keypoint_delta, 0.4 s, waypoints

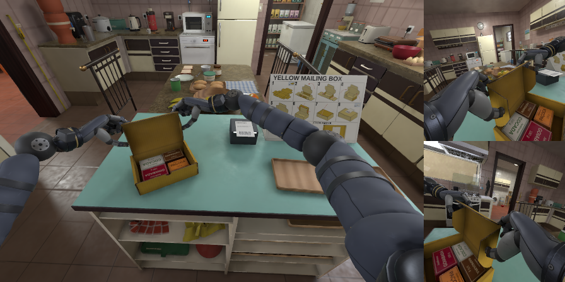R -126 364 551, -65 73 -24, -72 -48 49, 27, tips 15 17 124, 15 73 125, 6 44 71, -10 40 63, -21 39 57. L -288 365 471, 59 72 35, -6 48 -87, 33, tips 15 -13 125, 15 -79 125, 6 -44 74, -10 -40 66, -22 -39 59. Base. Head -19 40. Camera 536, 0 64 77, 100 0 0

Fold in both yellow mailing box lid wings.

R503504482501501504506504496t500501500i500500501m500500499r500501498l500501498 L510503486496502502501506492t502496500i500500500m500500500r500500499l500500500 B500500500
